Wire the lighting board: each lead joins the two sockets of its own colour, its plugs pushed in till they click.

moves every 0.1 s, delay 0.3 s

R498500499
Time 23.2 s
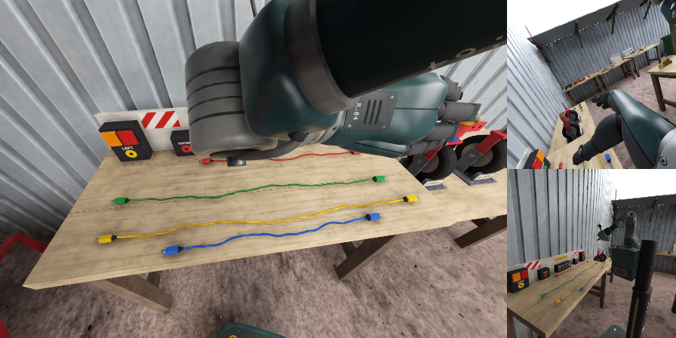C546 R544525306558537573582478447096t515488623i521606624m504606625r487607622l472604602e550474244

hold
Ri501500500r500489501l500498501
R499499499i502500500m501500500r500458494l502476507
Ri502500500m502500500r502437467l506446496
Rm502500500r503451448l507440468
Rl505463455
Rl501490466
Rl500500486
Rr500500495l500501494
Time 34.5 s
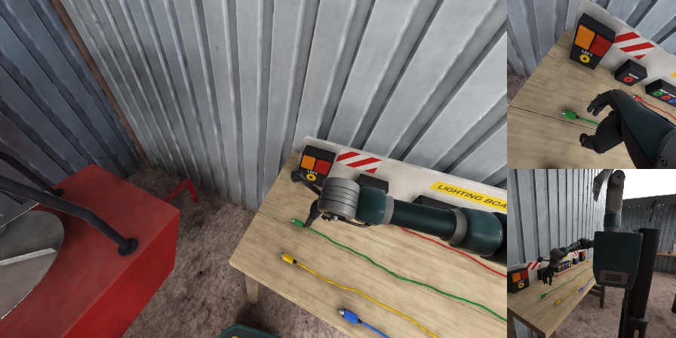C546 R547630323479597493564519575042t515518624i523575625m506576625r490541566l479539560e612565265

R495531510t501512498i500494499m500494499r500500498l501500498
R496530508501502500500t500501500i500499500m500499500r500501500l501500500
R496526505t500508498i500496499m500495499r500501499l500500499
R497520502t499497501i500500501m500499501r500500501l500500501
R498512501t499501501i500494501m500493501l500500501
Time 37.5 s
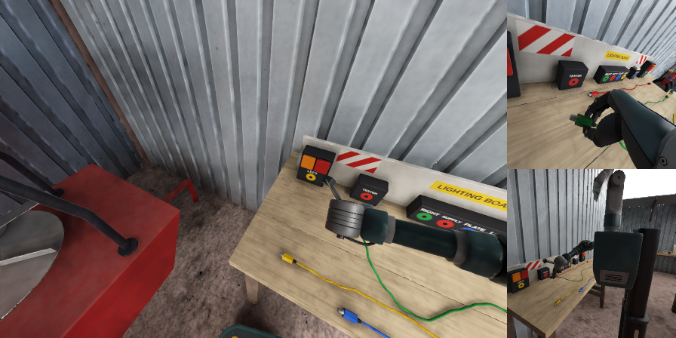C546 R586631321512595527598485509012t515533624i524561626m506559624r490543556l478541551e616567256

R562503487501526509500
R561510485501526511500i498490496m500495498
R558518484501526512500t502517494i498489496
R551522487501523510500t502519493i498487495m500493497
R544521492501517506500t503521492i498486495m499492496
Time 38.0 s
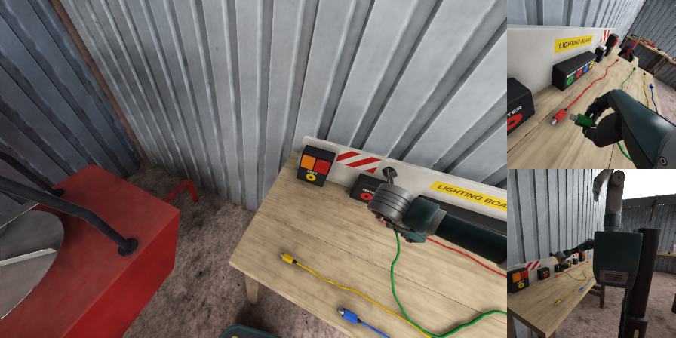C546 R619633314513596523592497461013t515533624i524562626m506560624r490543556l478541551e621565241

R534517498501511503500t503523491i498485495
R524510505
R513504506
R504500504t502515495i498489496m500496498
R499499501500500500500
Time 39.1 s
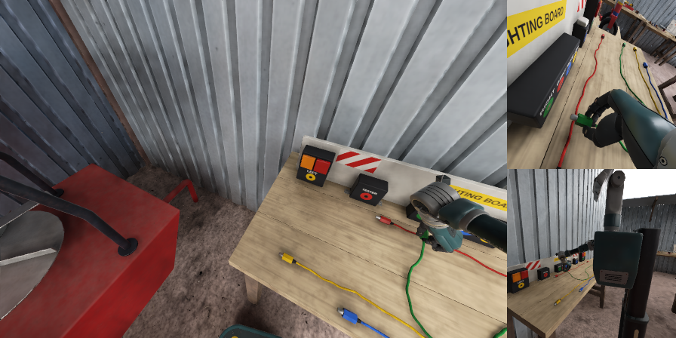C546 R641643312508597522577508437013t515533624i523562625m506559624r490543556l478541551e621567240

R509499515
R507499510
R504499508
R503499506
R501499506499499500500
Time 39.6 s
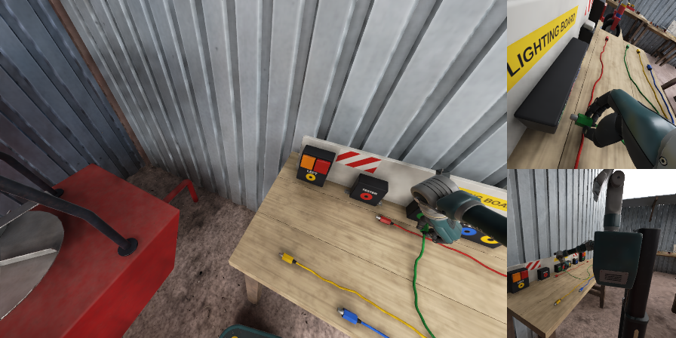C546 R646643319508597522577508437013t515533624i523562625m506559624r490543556l478541551e619568247

R501498505497499501500
R501496505496498502500
R501496505495497502500t501516494i499488496
R502495505495497502500t501519493i499487495m500494497
R501497505t502521492i498486495m500493497
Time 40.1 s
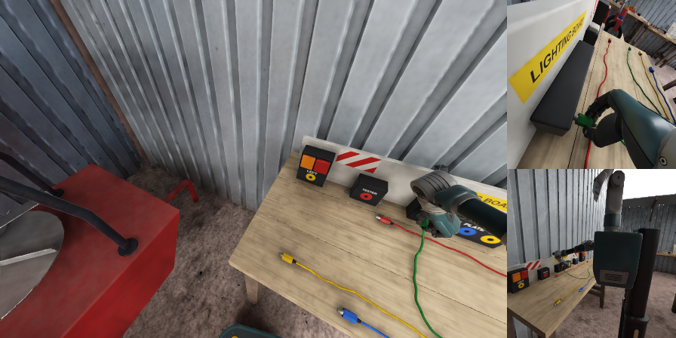C546 R648643322506598519578507438013t515533624i523562625m506559624r490543556l478541551e617569251

R499498504499499501500t503522492i497485495m500492497
hold
hold
hold
R499498504
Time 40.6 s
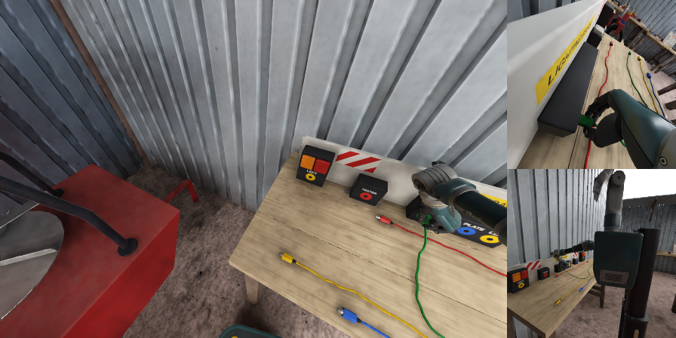C546 R649642324502599513579506439012t514533624i523562626m506560624r490543556l478541551e616569254

R499498506
R499498508
R498498510501499499500
R499498511
R501498513t503520493i499483494m500491496
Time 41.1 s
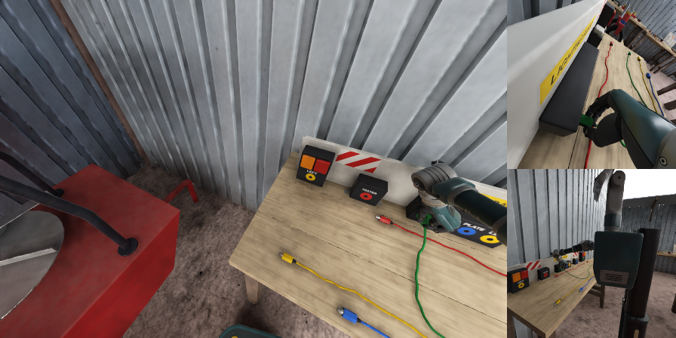C546 R649642324502599512579506439012t514534624i523562626m506560624r490543556l478541551e615569256

R501497514t504522491i499485495
R500497514
R499498515
R499499515
R498498516
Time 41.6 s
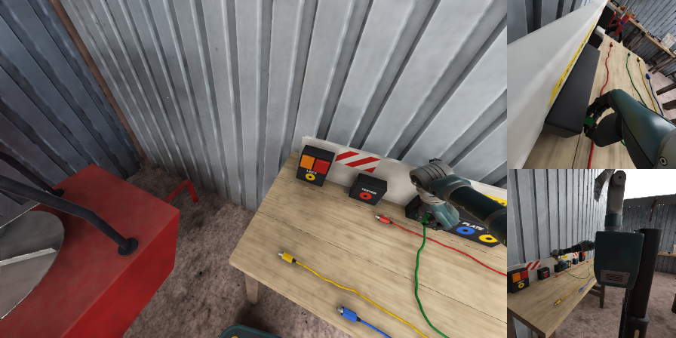C545 R650642327503599511579505439012t513535623i524563626m505561624r490543556l478541551e614570259

R497497515
R498498509
R500499502
R500499499
R499499498
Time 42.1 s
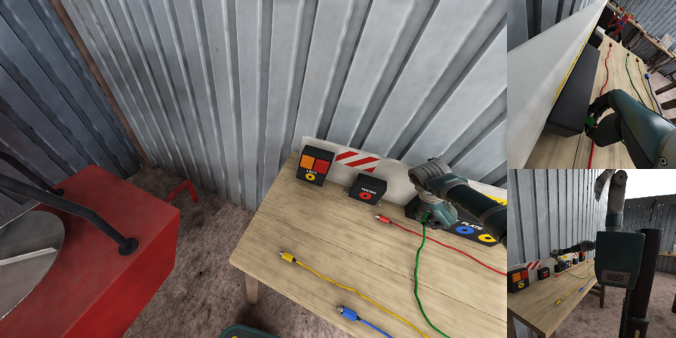C545 R650642328503599511579504438012t513537623i524564626m504562624r490543556l478541551e614570261

R498499499
hold
hold
Rt502516494i498488496m500492497
R498498500t501506498i499496499m500498499
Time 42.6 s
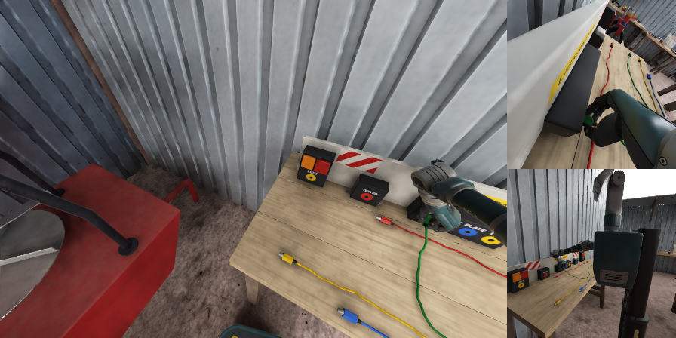C546 R650642325503599513580505440012t514536623i524564626m505562624r490543556l478541551e615569255

R498498499t500499500i500501500m500501500
R497497498i500502500m500502500
R497495498t500499500i500502500m500502500
R497493497t500498500i500502500m500502500
R493487495t500494500i500505499m500505500r500499502l500499501
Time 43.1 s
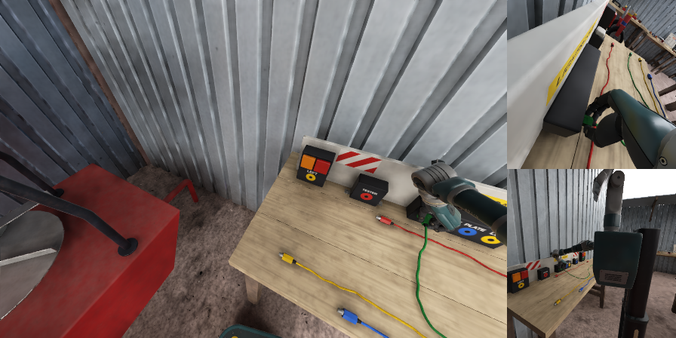C546 R649642324503599513580506440016t514534623i524566627m505563624r490543556l478541551e616569254

R488481493t500489501i499507499m500509501r500497503l501498503
R484483494501497499500i499505499m501506501r500498506l501498505
R481490496502492497500t501496501i500499500m501501501r500499504
R480497498503485492500t501493500i500503500m501504500
R480499499504479487500m500505500r500500504l500500502
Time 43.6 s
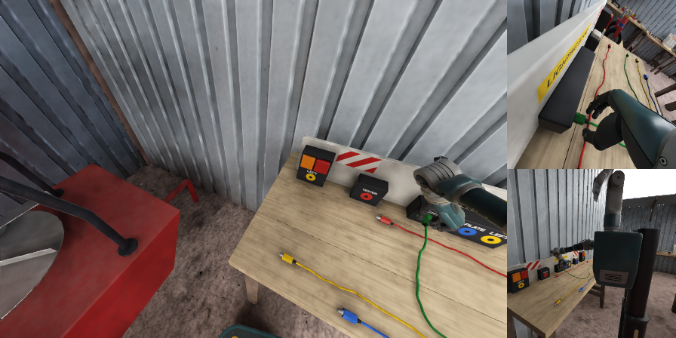C546 R645635323503599514581506441033t514524624i524573625m506571625r490540559l479539554e618566251

R480501498504475482500t500495500r500501504
R481502498502473481500l500500502
R483502500499472485500r500500502l500500502
R485502501496471490500
R487502501494471494500
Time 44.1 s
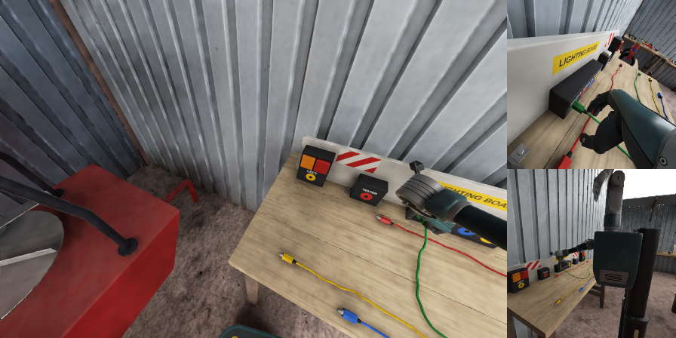C546 R636635323521595523596485475043t515518624i524576626m506576625r490541565l479539558e620566242

R488502500493470498500
R491500501490469506500
R493500501486468513500
R496499503485468518500
R496499503485470520500
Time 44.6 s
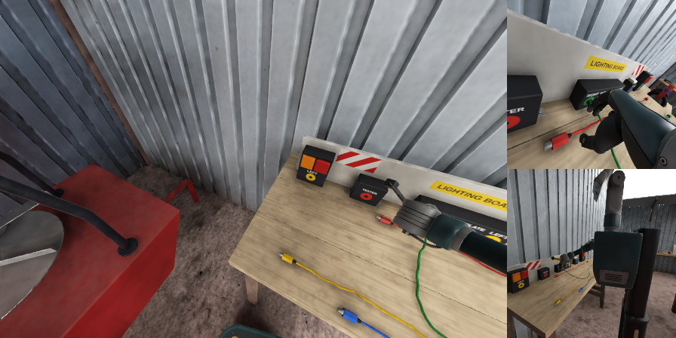C546 R630637324515597521593479530044t515517624i524576626m506576625r490540566l478539559e623563233

R497498504489476517500
R496498503492483512500e500494507
R496499501495491507500
R498499500
R499499499500499500500
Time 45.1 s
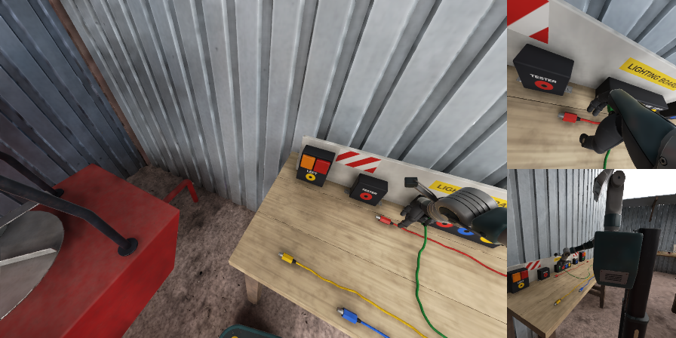C546 R627637325480598497570516569044t515517624i524576626m506576625r490540566l478539559e623559229

hold
hold
hold
R497508505t500504500i500496500m500496500
R495517510500499500500t500506499i500497499m500497499r500500499
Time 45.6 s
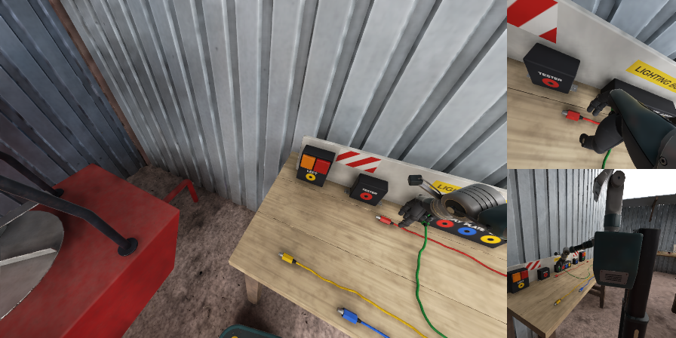C546 R627637325478597495567519572044t515517624i524576626m506576625r490540566l478539559e623559230

R494524512t500502500i500498500m500498500r499500500
R495526511499499500500t500505500i500497500m500497500
R496524507t501513497i499493499m500493498r500500498l501500498
R497519503t500503500i500497500m500496500r501500500l501500501
R498511500t500501501i500496501m500496501r500500501
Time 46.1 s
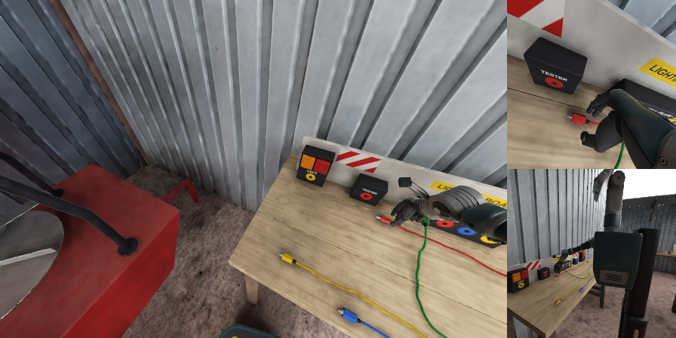C546 R625646329478597494566519572036t515522624i524573625m506573625r490540566l478539559e622562237

R498505498t499499502i501498501m500499502r500500501
R497506497t500502501i501497501m500498502
R497507497t500505500i501496500m500497501
Ri500497500
Rt500507498i499498499m500501500l500500499
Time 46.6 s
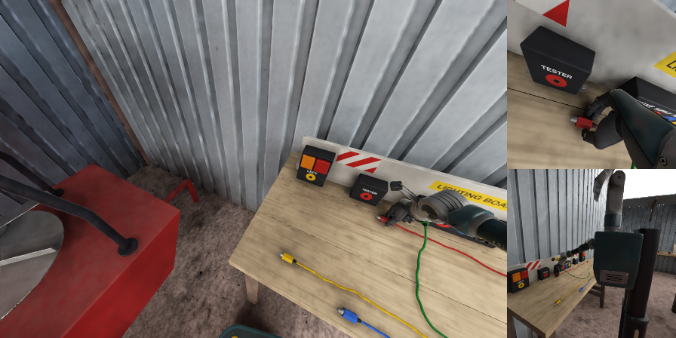C546 R626650331479598495566518572021t515528625i524564625m506564624r490540566l479539560e621564240

R496507496t501517495i499494498m500497499r500500497l500500497
Rt503525491i498489496m500493497
Ri498488496m500492497r500500497l501500497
Rt503523491i498487496m499491497r500500497l501501497
Rr500500497
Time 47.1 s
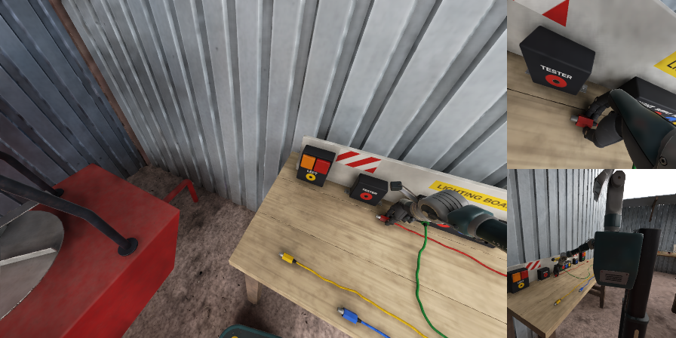C546 R626650331479598495567518572014t515533624i524563625m506561623r490540564l479539557e621564240

Rr500500497l500500498
Rm500492497r500500497l500500498
hold
R497505496r500501498l500501498
R495499494
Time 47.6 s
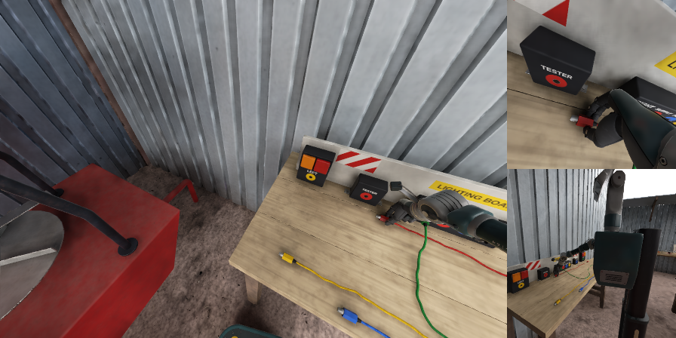C546 R626650331479598495566518572013t514533624i523562625m505560623r491540559l479540554e622564240

R493492493500501500500
R491487493503507496500i498487496r499501499l500501499
R490485493507514492500t503515495i499490497m500495498
R487487493511523487500t503516495
R486489494514529484500t503520493i498488496m500493497r500501499
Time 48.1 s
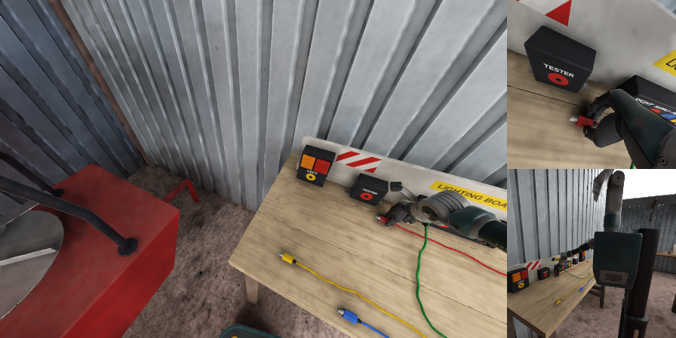C546 R624648329480598497570516570013t514533624i524562625m506561624r490541557l479541552e622563237

R483489497516533484500t503523491i497487495m500491496
R480491497516534485500i498487496r500501499
R478494498512533492500t504524491i498486496m499490496r500501499
R478497499508531500500
R479499499506530506500
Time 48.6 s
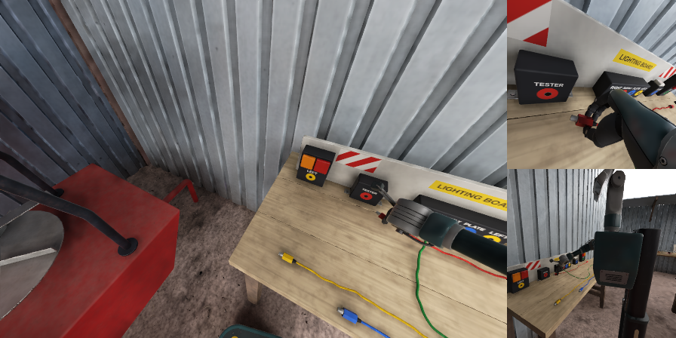C546 R618642328511596524595482527013t514533624i524562625m506560624r490542556l478542551e621567241

R479500500505530509500
R481500501503528514500
R483501502502526518500
R486501502502525519500t504522492i498488496m500492497
R487501502502524517500t504517495i498490497m500495498
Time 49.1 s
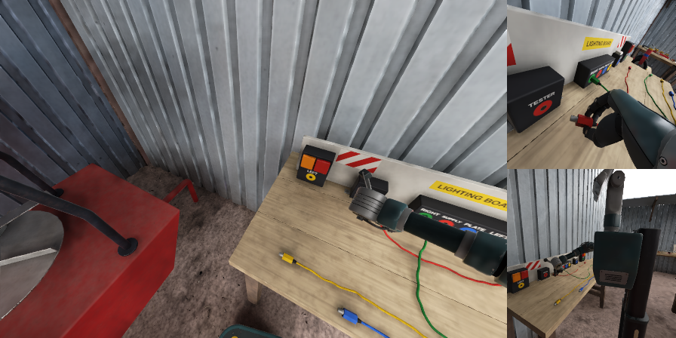C546 R607641328515595527596493473013t514532624i524561625m506560624r490543556l478542551e615573255

R488501504501520512500
R490501506500514507500
R494501509500507503500
R498501510
R500501507
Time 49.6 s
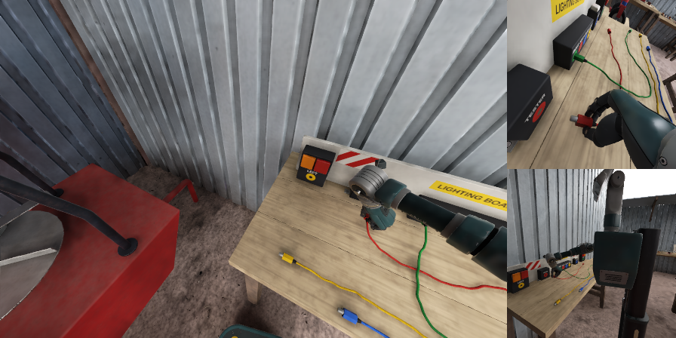C546 R601643331501596528578517439014t515532624i524562626m506560624r490543556l478542551e612576260

R500500503
hold
hold
hold
R504499508
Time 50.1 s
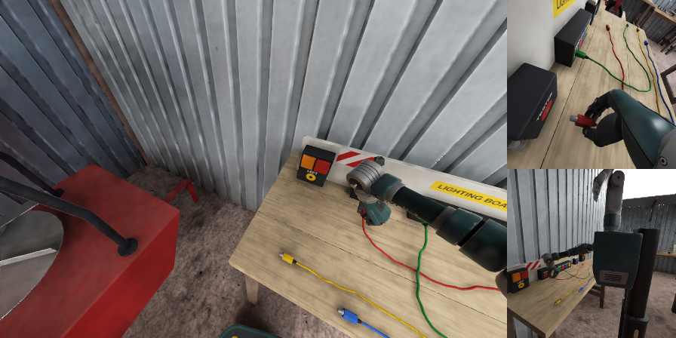C546 R601643334501596528577518438014t515532624i524562626m506560624r490543556l478542551e610576262

R509499517
R511499520
R508499517
R506499511
R504499508
R503499506
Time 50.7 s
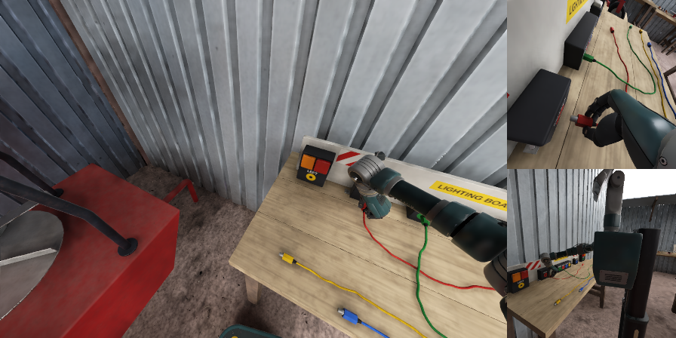C546 R605643340500596528577518438014t515532624i524562626m506560624r490543556l478542551e608576265

R502499506
R501499505499500500500
R500498505497500501500
R500496506496501502500t503518494i498489496m500494497
R500496506497501502500t504521492i498487495m500492496
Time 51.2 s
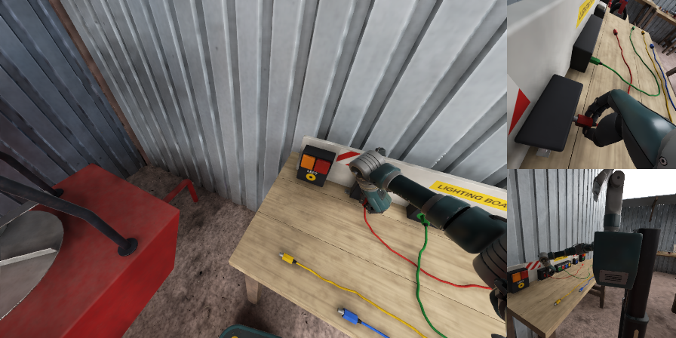C546 R607643345500596527576517438014t515532624i523562626m506560624r490543556l478542551e606576269

R500497505t504523492i498486495m500491496
Rt505523491i498485494m500490495
R500498503
Rt504523491
R499498502
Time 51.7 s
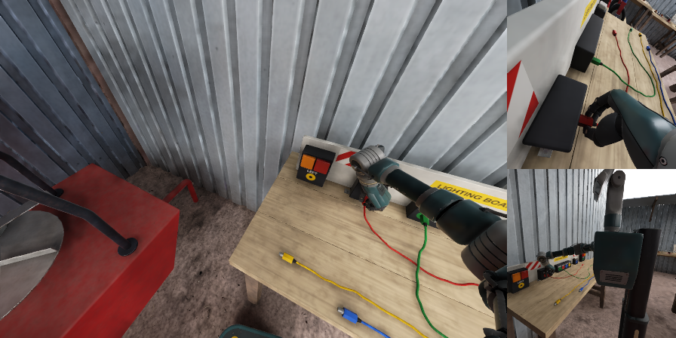C546 R607643346498597522575516436013t515533624i523562625m506561624r490543556l478542551e604576272

R498496505
R497495509
R497494511
R498495512501499499500
R500495513t503523490i498485495m500490496
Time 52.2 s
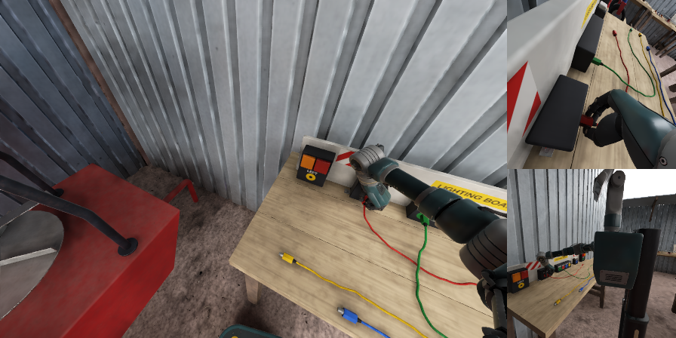C546 R607642347498598522575516436013t515534624i523563625m506561624r490543556l478542551e603576274

R501495516
R501495519
R501495521
R500494517
R499493514t505517493
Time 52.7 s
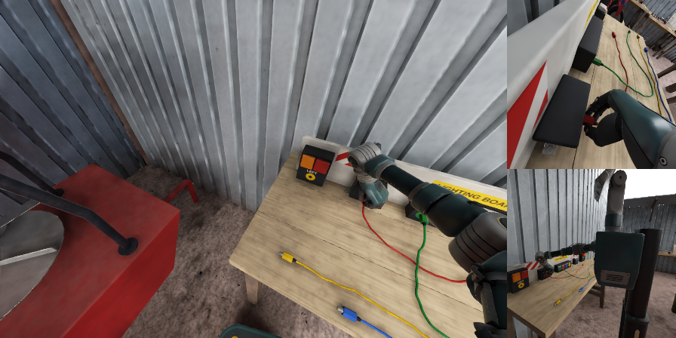C545 R607642350498598520575514435012t514538622i523567626m504564625r490543556l478542551e600576278

R501495513
R502496512
R501497512
R500498514
R498498515
R497497515
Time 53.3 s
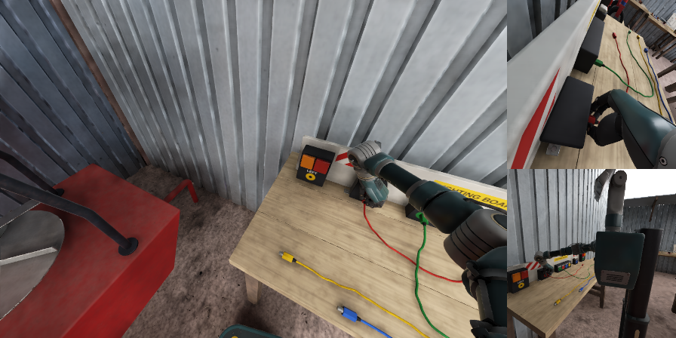C545 R608642351498598519575514435012t512540622i523568626m504567625r490543556l478542551e600576279

R498498509
R500498501
R500499498
R499499496
R498499498
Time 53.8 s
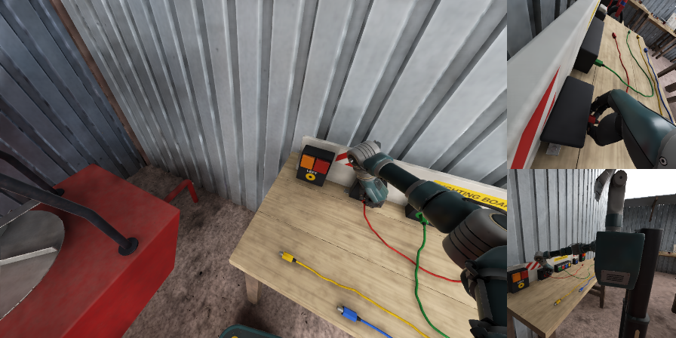C545 R608642350499598520575514435012t512540622i523568626m504567625r490543556l478542551e601576278

hold
R498499499t503520492i498483495m501488496
hold
Rt502515494i498488497m500491497
Rt500506498i499496499m499497499
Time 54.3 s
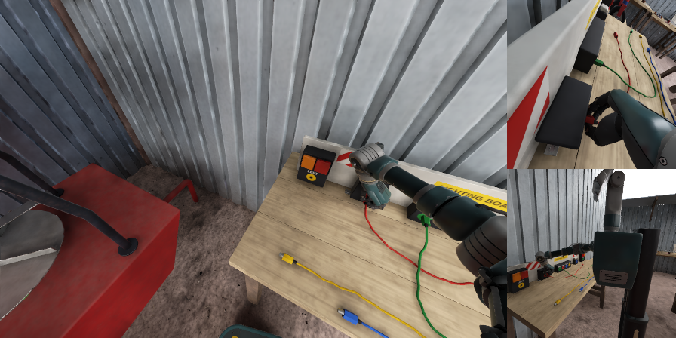C546 R608642348498598522576516436012t514538622i524566626m505564625r490543556l478542551e602576274

R498499499t499500500i499501500m499501500
R498498498500500500500t500499500i499502500m500502500
R498497497t500499500i499502500m500502500
R498496497t500498500i500502500m500502500
R498494497t500493500i500504499m500505500r500499501l500499501
R496487494t500489501i500504499m500506500r500499502
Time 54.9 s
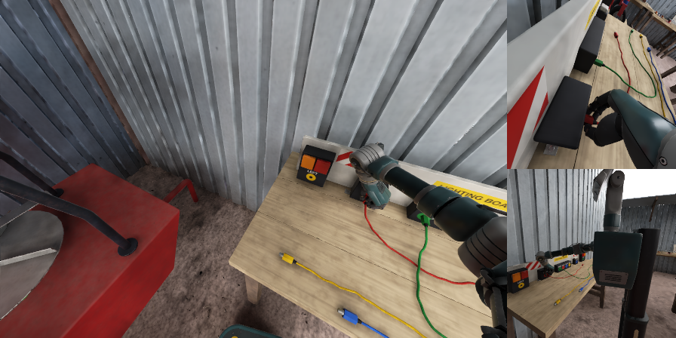C546 R608642347498597522576516437016t514536623i524568627m505566626r490543556l478542551e603575273

R492479489t500489501m501504500r500498506l500498505
R486475482501499499500i500501500r500499504l500499504
R479476477501497497500t501496501l501498504
R475479474503492492500t501494501i500503500m500504500r500500502l501499503
R473483475504486486500e510487489
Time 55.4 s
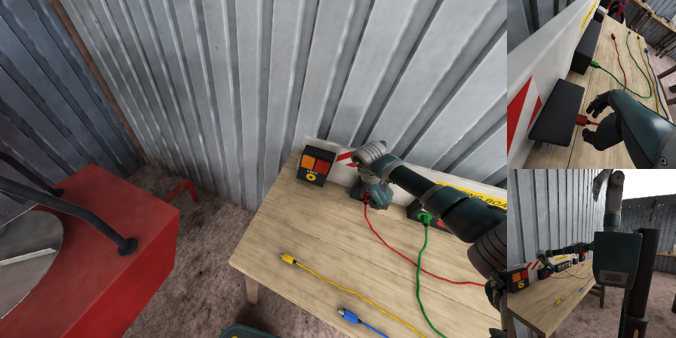C546 R605635344498597523576516437033t514525624i524573626m506572626r490541560l478540554e606572269

R473486475503480484500t500496500r500500502e508480493
R474487475500476485500r500500502l500500502e506472497
R478489476497474490500r500500502e507471494
R481490479496472495500r500500502
R485491483495469506500r500500502
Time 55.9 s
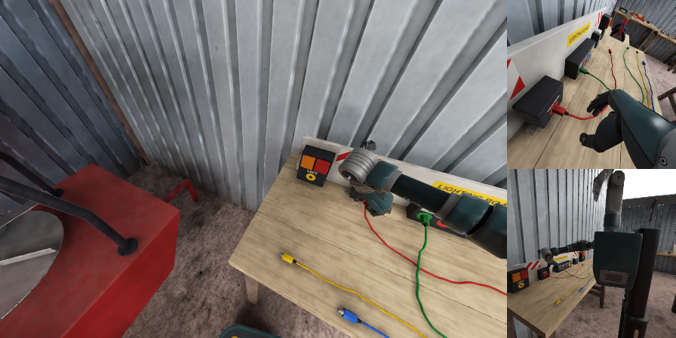C546 R593626332512595529590502457043t515518625i524576626m506576626r490541563l479539558e611564265

R488493485494468516500
R491493489496474519500
R493494492498482516500
R495496496499491509500
hold
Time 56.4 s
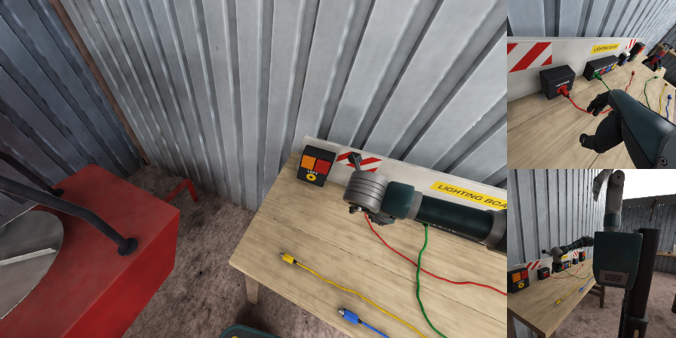C546 R585622324495597525600504504043t515517625i524576626m506576626r490541566l479539560e618557253

R498499500
hold
hold
hold
hold
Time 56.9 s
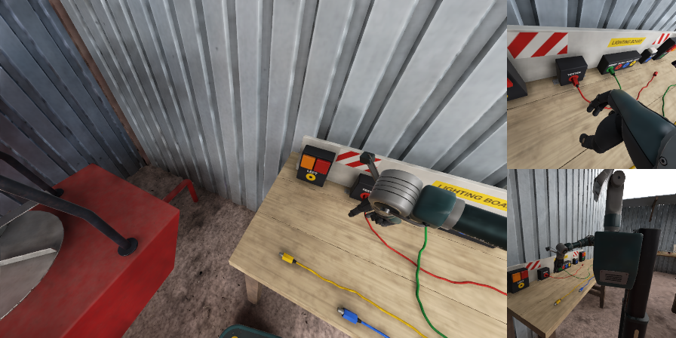C546 R583621322477595521596519520043t515517625i524576626m506576626r490541566l479539560e621556244

hold
R499501499
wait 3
B496501500
B483504500
B468509501
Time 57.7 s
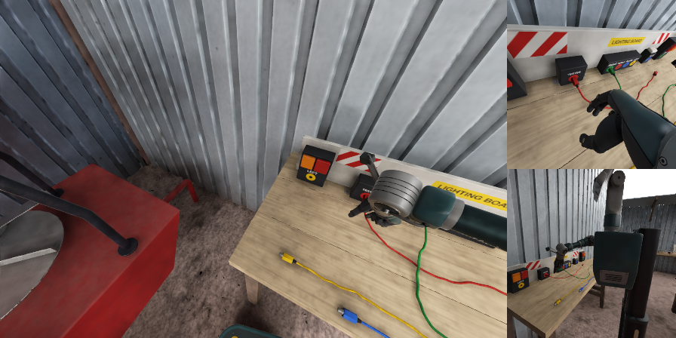C546 R583621322477595521596519520043t515517625i524576626m506576626r490541566l479539560e621556244

B457512501
B457512500
B468508500
R501502503499500500500 B485504500
hold
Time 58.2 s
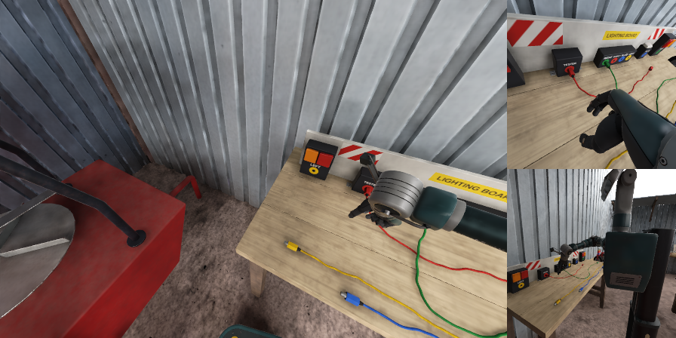C546 R582620321477595521596518520043t515517625i524576626m506576626r490541566l479539560e621556244

hold
hold
hold
hold
hold
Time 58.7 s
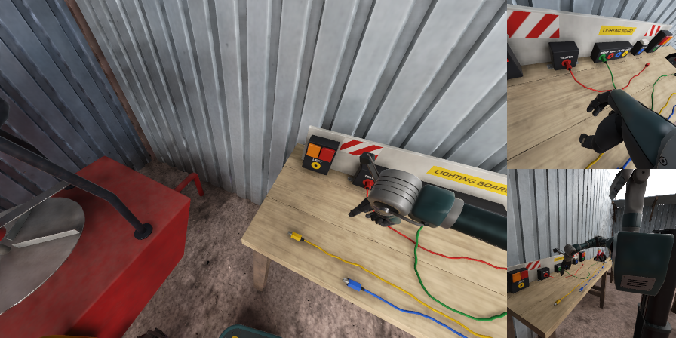C546 R583621322477595520596519519043t515517625i524576626m506576626r490541566l479539560e620556244

hold
hold
hold
hold
R488503496501497494500
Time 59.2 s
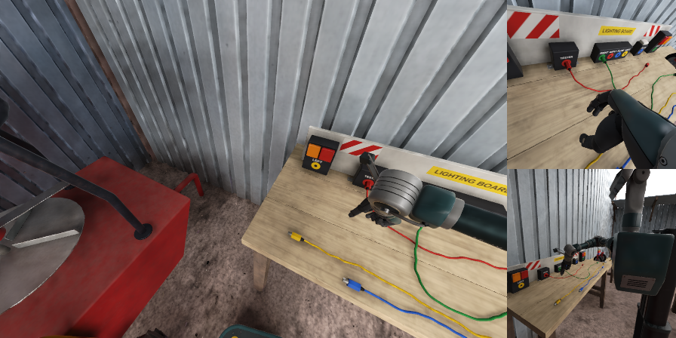C546 R583621322477595520596519519043t515517625i524576626m506576626r490541566l479539560e621556244

R476507492502494489500
R463513489503487485500
R455516487504481484500
R448519484502476489500
R446520483499474496500
R450519484493472504500e492505513
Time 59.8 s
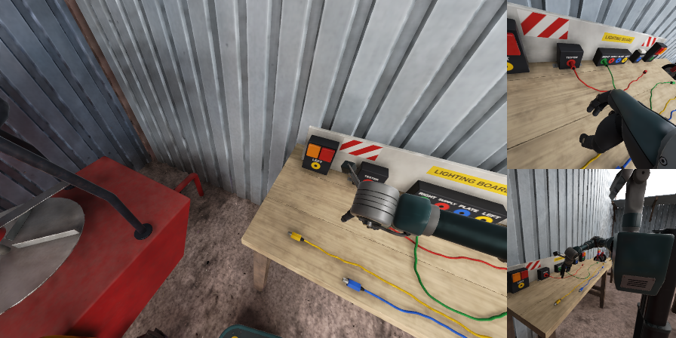C546 R573625319491597521595502532043t515517625i524576626m506576626r490541566l479539560e617560255

R456518487488472509500e497498505
R465513491487478510500
R475509494488485509500
R486504497492492506500
hold
